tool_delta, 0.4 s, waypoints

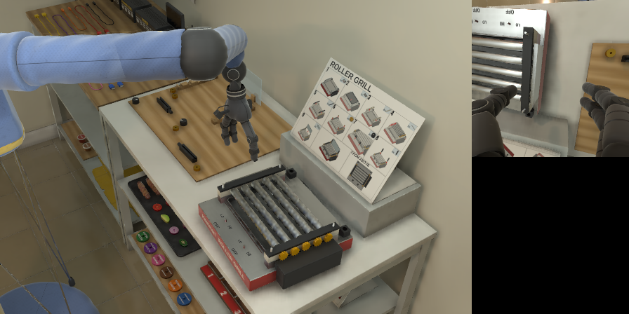R 20 1098 1405, 10 98 -16, -51 19 84, 121, tips 0 -74 176, 15 69 178, -15 70 178. Base. Camera 2160, 0 63 78, 100 0 0

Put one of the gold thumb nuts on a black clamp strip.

R487621481496500488472t500512500i500481500m500481500 B500500500
